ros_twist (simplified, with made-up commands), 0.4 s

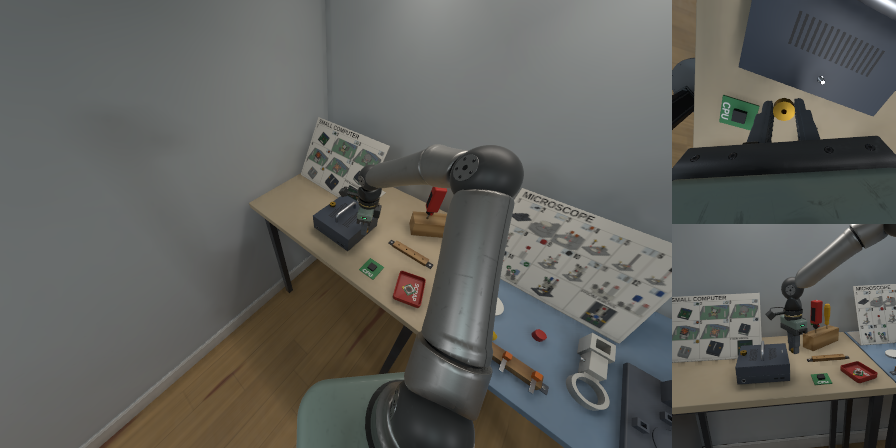R 599 -10 101, 0 0 -100, 93 -37 0, 24. Head -5 46. Camera 13 143 740, 69 -6 -72, -8 -100 0

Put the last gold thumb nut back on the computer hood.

twist: {linear: {x: 0.057, y: 0.009, z: 0.089}, angular: {x: 0.00, y: 0.00, z: 2.00}}
gripper: {position: 0.000}
head: {pan: 0.00, tilt: 0.00}
